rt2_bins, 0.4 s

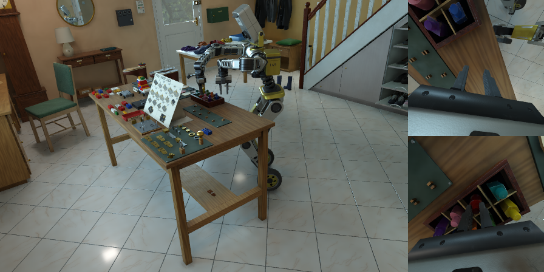R 477 66 874, 0 0 -100, 19 -98 0, 16. L 301 240 922, 0 0 -100, -100 8 0, 34. Base. Camera 327 2268 1609, 6 -89 -45, -100 -3 -8

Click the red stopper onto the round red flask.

0 127 127 121 128 128 128 255 128 128 128 128 128 128 177 128 128 128
